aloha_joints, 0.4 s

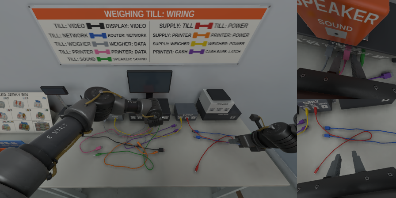R joints 98 81 -113 132 -57 -25 -56, 413 -427 148, 41 7 -91, 17 -99 0, 30. L joints 80 -7 -113 71 -58 -39 -13, 621 -32 46, 60 0 -80, 0 -100 0, 26. Torso joints 779. Base. Head 0 42. Camera 134 0 681, 74 0 -67, 0 -100 0
[1.389, -0.127, -1.978, 1.237, -1.011, -0.684, -0.227, 0.24, 1.705, 1.421, -1.976, 2.312, -0.991, -0.429, -0.982, 0.27, 0.779, 0.000, 0.000, 0.000, 0.000, 0.737]

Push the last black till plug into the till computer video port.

[1.397, -0.120, -1.970, 1.269, -1.032, -0.693, -0.207, 0.24, 1.705, 1.421, -1.976, 2.313, -0.991, -0.429, -0.981, 0.27, 0.779, 0.000, 0.000, 0.000, -0.001, 0.737]
